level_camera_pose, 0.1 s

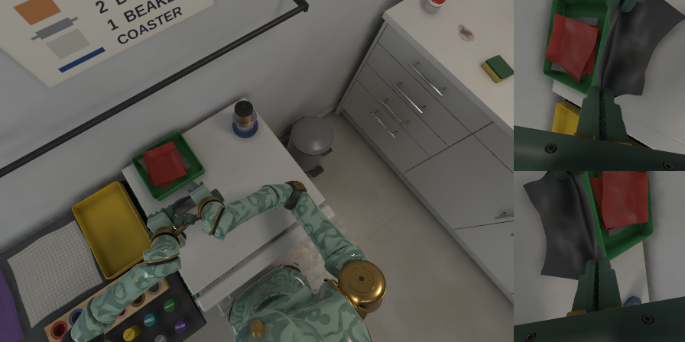R -173 808 192, -41 75 52, -43 -66 61, 2. L -254 807 132, -20 73 65, 43 66 -62, 3. Base. Camera 1795, 0 95 31, 100 0 0
R457702298459575552457434561002 L437702283480573565543566438003 B500500500

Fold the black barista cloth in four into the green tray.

R456706301459575552457434561000 L435705286481573566542567439000
